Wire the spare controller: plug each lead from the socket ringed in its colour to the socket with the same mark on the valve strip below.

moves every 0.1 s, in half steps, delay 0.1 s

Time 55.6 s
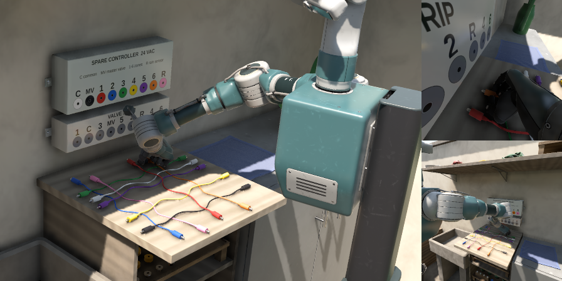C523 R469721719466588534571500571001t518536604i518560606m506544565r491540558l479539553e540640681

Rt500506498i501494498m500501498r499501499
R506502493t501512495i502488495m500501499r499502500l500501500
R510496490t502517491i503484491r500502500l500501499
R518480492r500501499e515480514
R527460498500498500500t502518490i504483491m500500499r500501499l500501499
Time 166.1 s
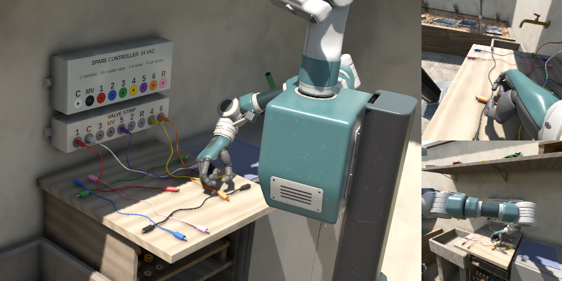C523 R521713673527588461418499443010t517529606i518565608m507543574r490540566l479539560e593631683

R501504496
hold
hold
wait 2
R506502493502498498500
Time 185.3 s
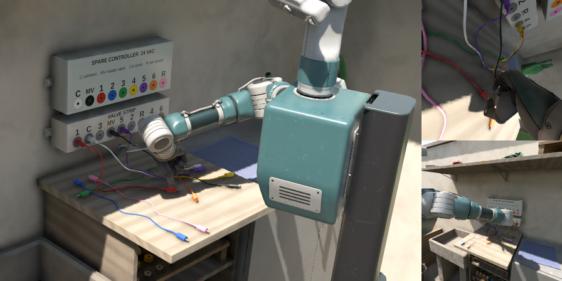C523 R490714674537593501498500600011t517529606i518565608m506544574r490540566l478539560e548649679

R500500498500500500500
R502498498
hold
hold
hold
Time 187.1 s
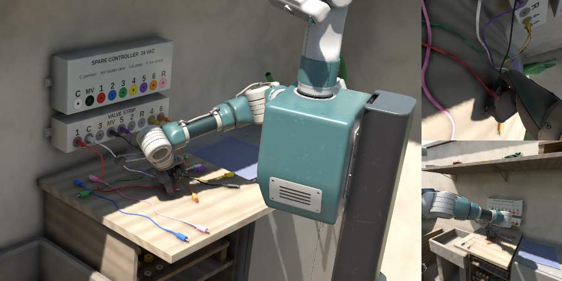C523 R490721675537593501498500600002t518535604i518560606m506544570r490540562l479539556e547652678

Rt500503500m500500497r500500497l500500498
Rt500503499m500500497l500500498
Ri501495499m500500497r500501498l500501498
Rt500504499m500500497
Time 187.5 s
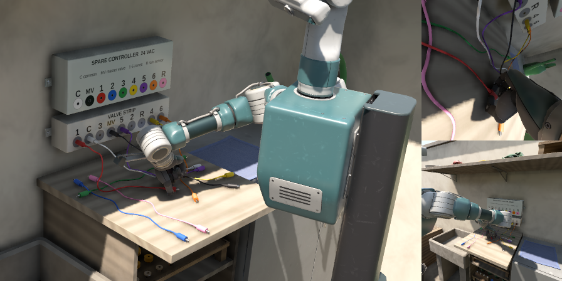C523 R490721675537593501498500600002t518536605i518560606m506544566r490540559l479539553e547652678

R503502497t500507497i501492497m500501498l500501499
R503496495t501508497i502491497r499501499l500501499
R506482491t501508496m500501499
R512462484500504500500t500507497i501492497r500501499l500501499e505482507
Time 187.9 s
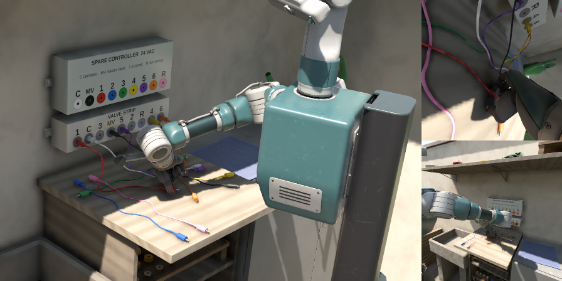C523 R490720675537593501498500600002t518536605i518560607m506545563r490541557l478541552e547652678

R519452469500508500500t500504498i500495498r500501499e502474509
R529452451500514500500t500503499i500496498e496464509
R531460433500518500500t501504498i501495498r500501499e478450507
R528472422498524498500t501505498i501494498e457444501
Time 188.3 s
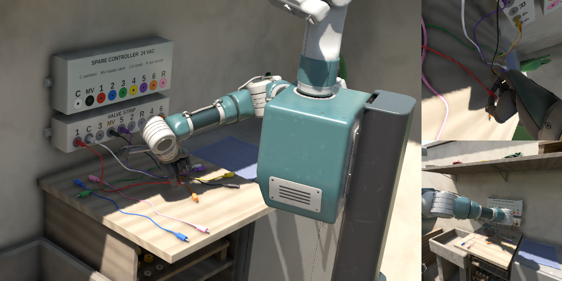C523 R494712668537593499503500600002t518535605i518559607m506545563r490542556l478542551e547646680

R519486416498528498500t500507497i501493497e443456489
R512496412500532498500t500508496i501492496e438468482
R504502409500534500500t501509495i502491495e434476475
R494510408500538500500t501510495e427476467
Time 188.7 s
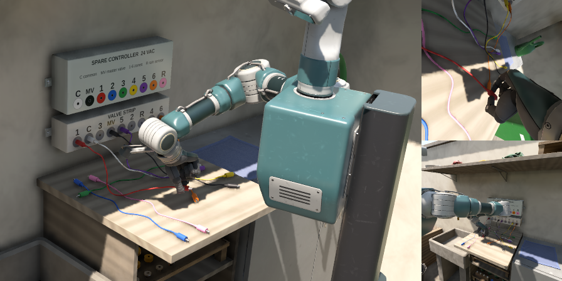C523 R498708651536593492522500597002t518535606i518559608m506545563r490543556l478542551e537637678

R484518414498540498500e423482458
R474526422498538498500t501511495i502490494e428488455
R473532439500532500500e440494458
R478538460500522500500e455496465
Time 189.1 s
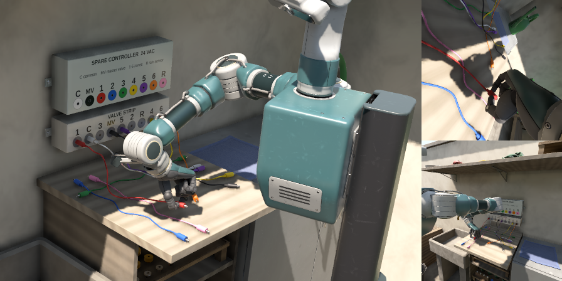C523 R495712633533593482548500588002t518536606i519559608m506545563r490543556l478542551e521633670

R486534480500512502500e472498477
R494526492t501508496i501491495
R499516496t500504498i500495498
Rt501500500i500499500
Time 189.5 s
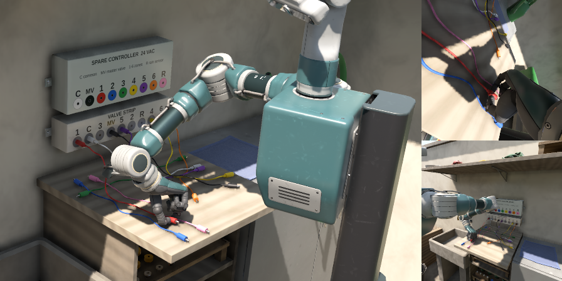C523 R491719628530593479557500582001t518536606i519559608m506545563r490543556l478542551e514633664

R500500498500500500500t500499500i500501500
Rt500499500i500502500
Rt500498500i500503500
Rt500497500i500503500
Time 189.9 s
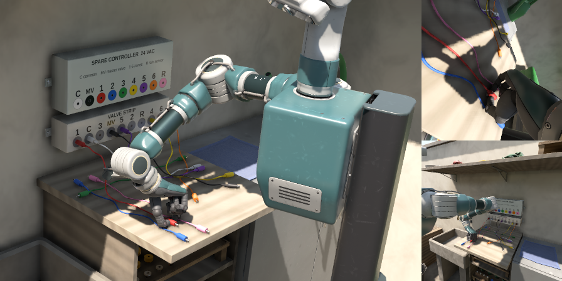C523 R491720628530593479557500582004t518534606i519560608m506545563r490543556l478542551e514634664

Rt500496500i500504500
Rt500498500i500504500
hold
hold
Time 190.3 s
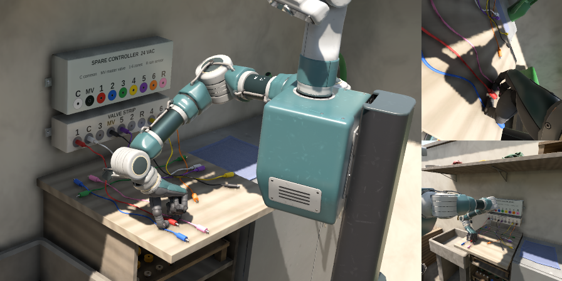C523 R491720628530593479557500582010t518530606i519564607m506545563r490543556l478542551e514634664

Ri500501501
R502496498
R502488498
R500474498i500499500m500499502r500499502l500499501
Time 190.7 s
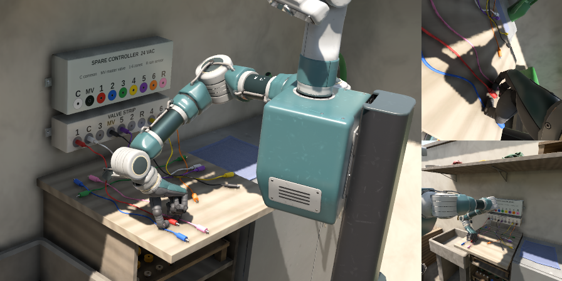C523 R491720628530593479557500582010t518530606i519566608m506545563r490543556l478542551e514634664

R501468496t500499500i499499500m500499505r500497503
R501474496m500498507r500499505l501498505
R501484496m500499507r500499504l501499504
Rm500500506
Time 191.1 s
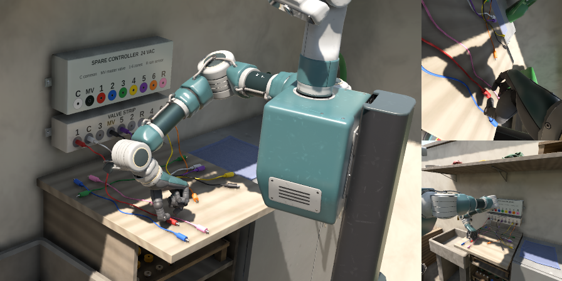C523 R491715628530593479557500582010t518530606i518565608m506544568r490540559l478540553e515631665

R500498498r500501504l500500502
Rr500501504
Rm500500501l500500502
R500496502502500502500r500500502l500500502
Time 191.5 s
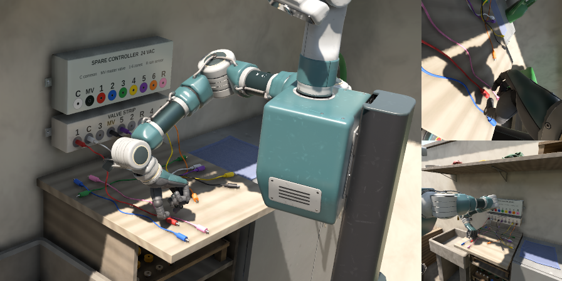C523 R491714628530593479557500582010t518530606i518565608m506544573r490541564l478540557e515631665

R496490507503500505500r500499501
R488482524509500514500l500500501
R479472549519500527500
R469472567525498536500l501499501
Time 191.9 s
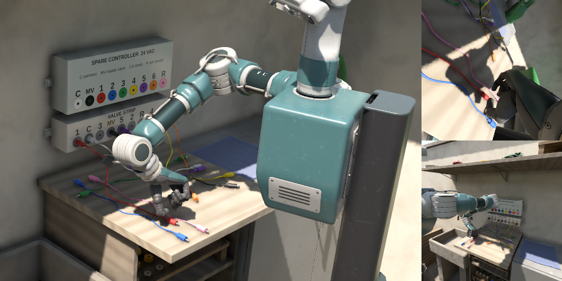C523 R490712630526595482557500582010t518530606i518565608m506543574r490540566l478540559e517629667

R462478576528496541500
R456488578529494543500
R447496580531496546500
R441504579529496543500e557584529
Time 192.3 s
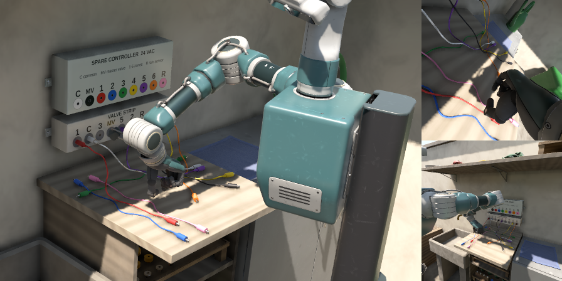C523 R481708647497600501555501584010t518530606i518565608m506543574r490540566l479539560e523622672

R440516577526498539500e541578517
R437526570521500533500e516554502
R430526556517500526500e496540491
R432526548514502520500e483532484
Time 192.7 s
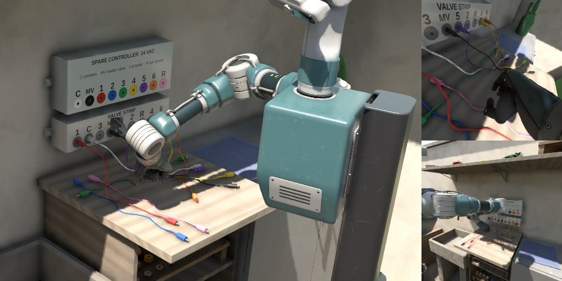C523 R466710665469593518553501585010t518530606i518565608m506543574r490540566l479539560e531635675

R436520539510502512500e472518479
R440514530505502507500e464514476
R444508522502502502500e466510476
R447504517e463510473
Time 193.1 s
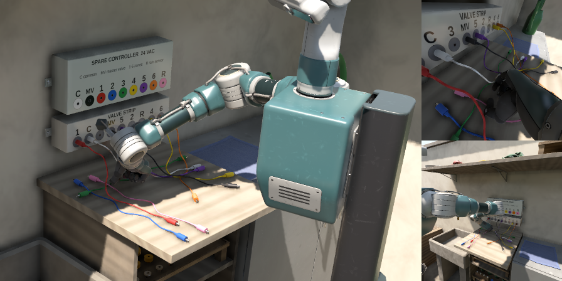C523 R452714674461589525555500584010t518530606i518565608m506543574r490540566l479539560e525640671

R452500512e465508474
R461500508e472506477
R474498504
R487498503
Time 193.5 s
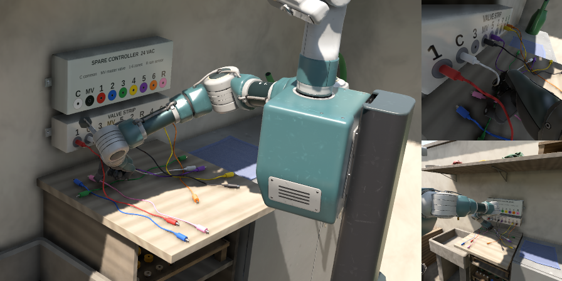C523 R442715678461589525555500583010t518530606i518565608m506543574r490540566l479539560e519641666

hold
hold
hold
hold
